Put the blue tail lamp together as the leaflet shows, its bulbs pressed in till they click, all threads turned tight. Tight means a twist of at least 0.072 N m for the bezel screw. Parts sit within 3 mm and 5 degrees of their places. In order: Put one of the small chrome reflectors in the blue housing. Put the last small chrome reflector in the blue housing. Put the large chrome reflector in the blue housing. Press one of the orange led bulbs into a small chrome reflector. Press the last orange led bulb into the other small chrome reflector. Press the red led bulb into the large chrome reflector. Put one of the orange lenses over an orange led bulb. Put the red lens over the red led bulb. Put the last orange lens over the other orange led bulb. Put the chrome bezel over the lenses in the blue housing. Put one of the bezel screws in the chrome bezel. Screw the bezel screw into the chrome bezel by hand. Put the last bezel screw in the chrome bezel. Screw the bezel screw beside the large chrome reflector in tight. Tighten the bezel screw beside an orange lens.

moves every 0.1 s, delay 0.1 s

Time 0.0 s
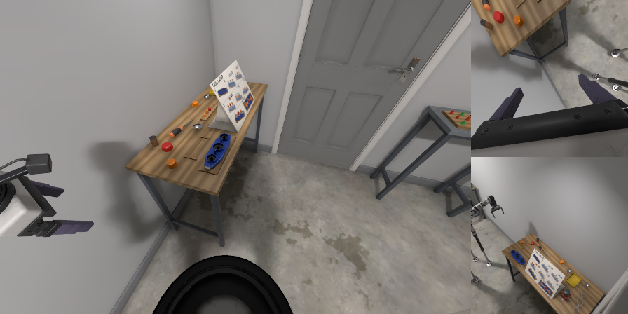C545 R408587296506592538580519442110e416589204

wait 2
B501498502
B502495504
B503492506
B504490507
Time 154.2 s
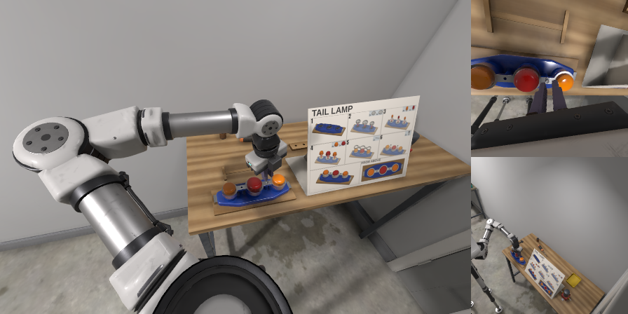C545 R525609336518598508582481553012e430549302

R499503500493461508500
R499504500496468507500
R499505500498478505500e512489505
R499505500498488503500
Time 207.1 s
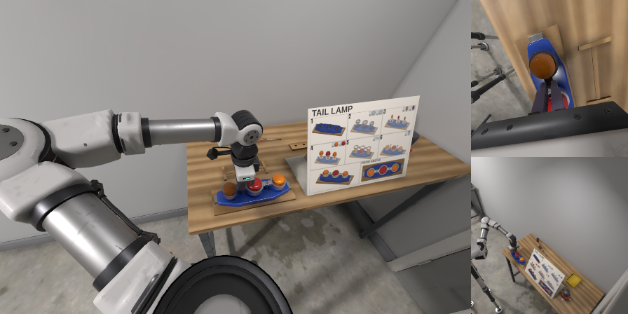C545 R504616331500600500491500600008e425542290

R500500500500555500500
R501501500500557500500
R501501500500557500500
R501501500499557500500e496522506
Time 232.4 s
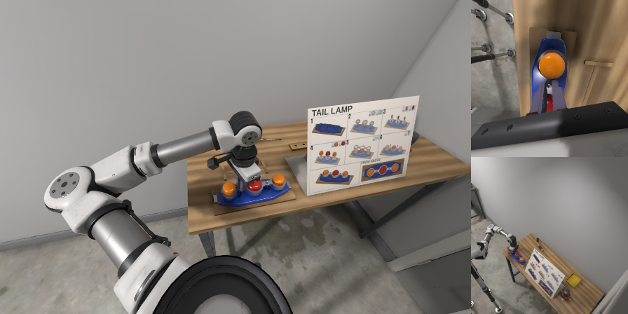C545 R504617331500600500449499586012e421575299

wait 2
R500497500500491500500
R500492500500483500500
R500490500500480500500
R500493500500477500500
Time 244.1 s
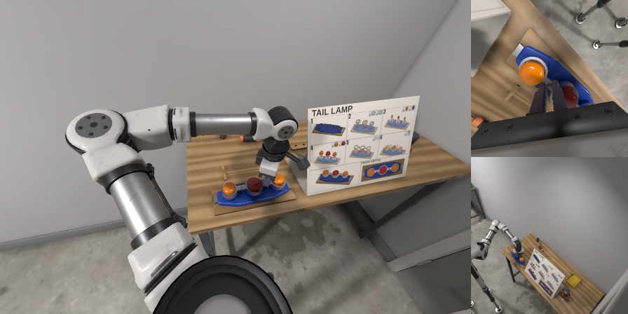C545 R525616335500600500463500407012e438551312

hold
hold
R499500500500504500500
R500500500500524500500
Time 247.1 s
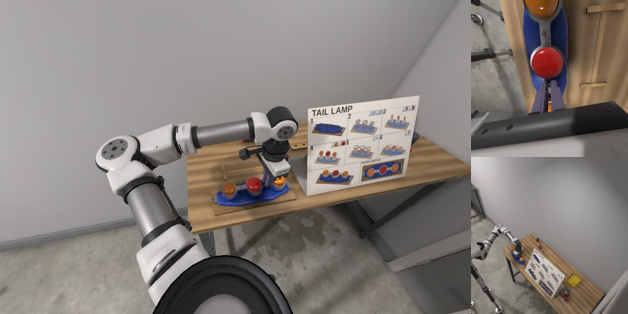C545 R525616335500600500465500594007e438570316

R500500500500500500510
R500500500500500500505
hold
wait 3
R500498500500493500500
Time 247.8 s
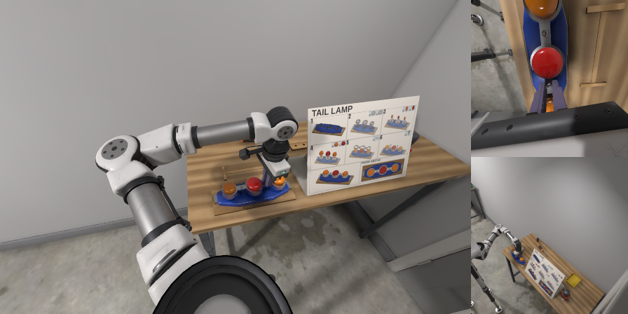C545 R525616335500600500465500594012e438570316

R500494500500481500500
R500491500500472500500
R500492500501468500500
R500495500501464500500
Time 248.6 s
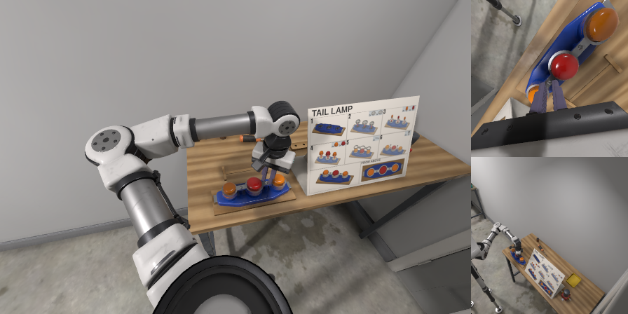C545 R525613335500600500410500544012e438562315

R499500501500450500500
R500500500501449500500
R500500500501449500500
R500500500500450500500
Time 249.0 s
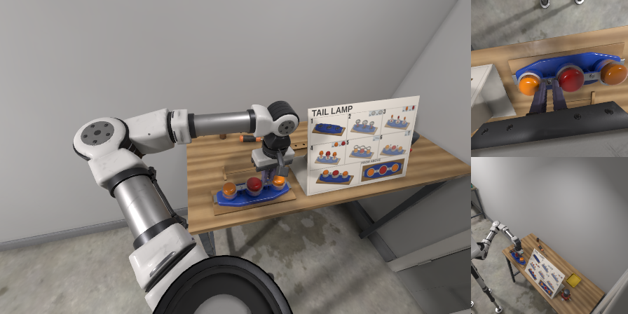C545 R525613335500600500407500462012e438555313

R500500500500450500500
R500500500500460500500
R500502500500480500500
R500505500500494499500
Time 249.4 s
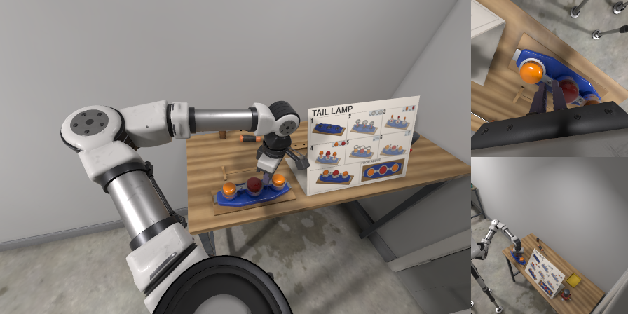C545 R525613335500600500452500412012e439549311

R500508500
R500508500500499500500
R500506500
R500504500
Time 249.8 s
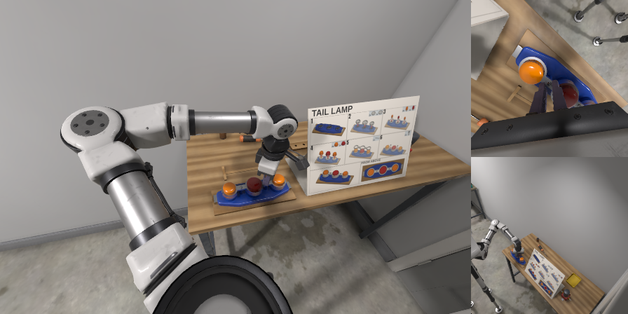C545 R525616335500600500458500409012e439549311

hold
hold
R501500499
R501500499500500500488
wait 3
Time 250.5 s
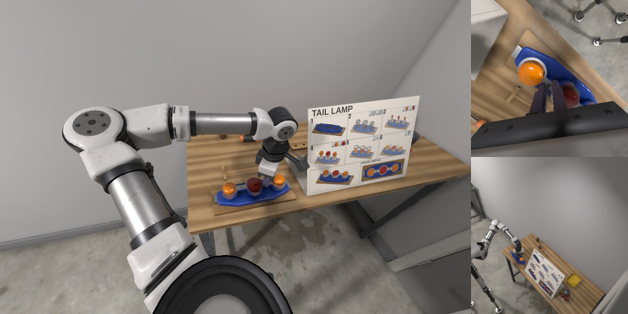C545 R525617335500600500458500409012e439550311

hold
hold
R501500499500502500500
R501500499500513500500
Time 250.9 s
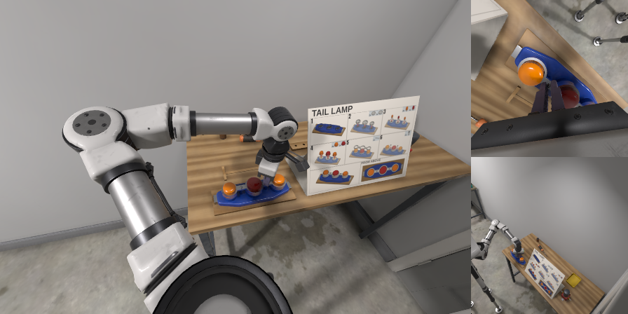C545 R525617335500600500458500409008e439550311

R501500499500525500500
R500500499499524500500
R500500500500494500500
hold
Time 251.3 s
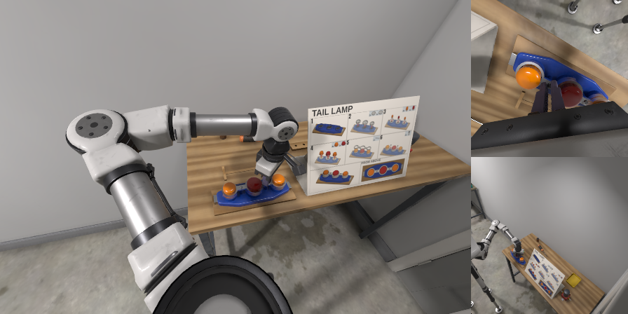C545 R525617335500600501437500423008e439552312

hold
hold
hold
R500500500500521500500
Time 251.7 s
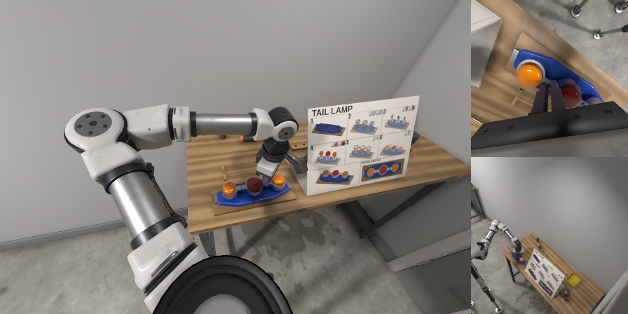C545 R525617335499600500448500415008e439550312

R501500500499541500500
R501500500499550500500
R501500499499551500500
R500500499499551501500
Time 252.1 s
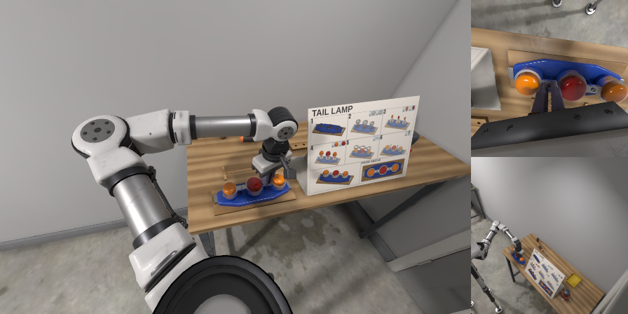C545 R525616335500600501410500456008e438555313

R500501499499551501500
R500501499499551500500
R500501500499550500500
R500501500499550500500
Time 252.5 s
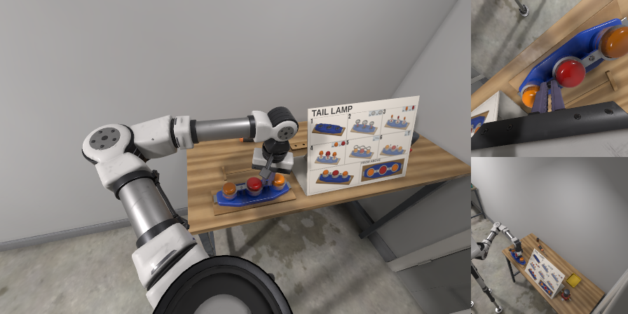C545 R525616335500600500404500528008e438561314

R500501500500547500500
R500501500500530500500
R500501500500512501500
hold
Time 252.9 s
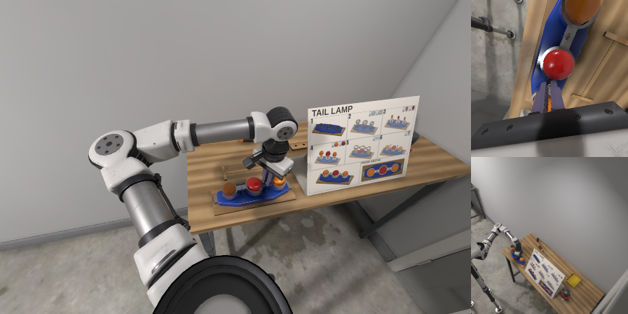C545 R525616335500600500432500573007e438565315

hold
hold
R500501500500500500510
R500501500500500500505
hold
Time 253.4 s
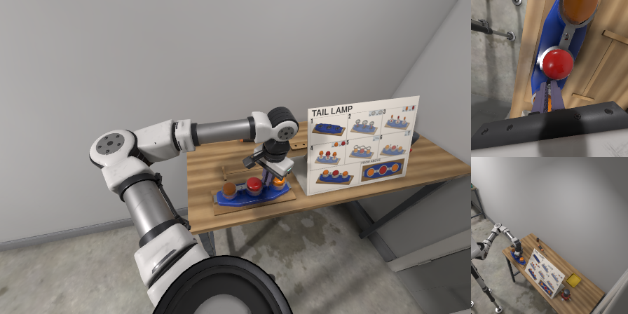C545 R525616335499600500433499574009e438565316

hold
hold
hold
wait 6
R500490500
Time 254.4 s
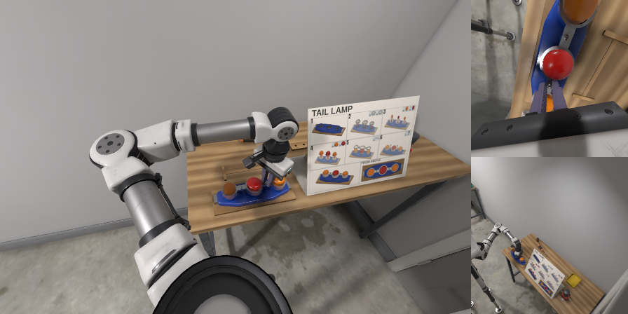C545 R525617335499600500433499574012e438565316

R500479500500500500540
R499468496500500500540
R497461491500499500540
R494458482500499500540
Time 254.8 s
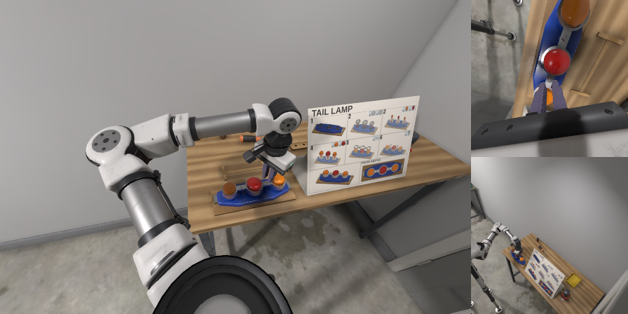C545 R525609334499600500433499574012e438561315

R491460474500500500540
R490464472500500500540
R491468474
R493476480
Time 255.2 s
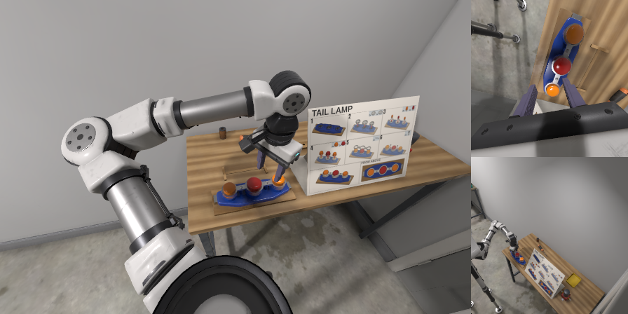C545 R522592325500600501432499574058e435553310

R496485487
R498493494
R499498498
hold
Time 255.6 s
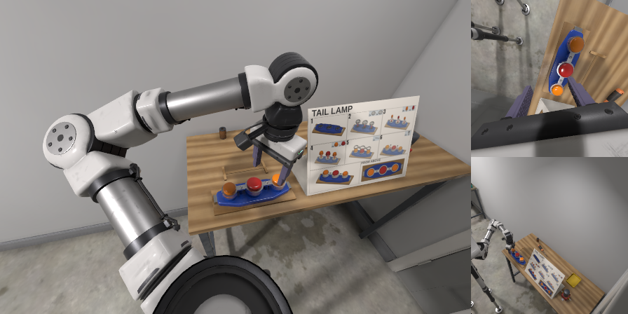C545 R520584319500600501432499574069e434550307

hold
hold
hold
hold
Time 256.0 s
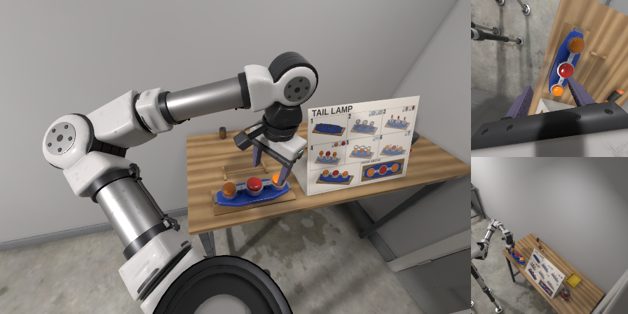C545 R519584319499600501432499574069e434550307

hold
hold
hold
hold
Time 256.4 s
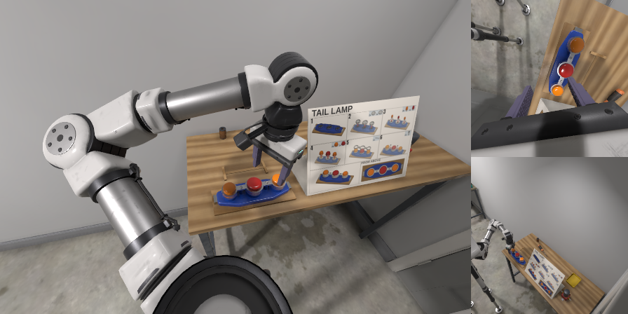C545 R519584319499600501432499574069e434550307

done
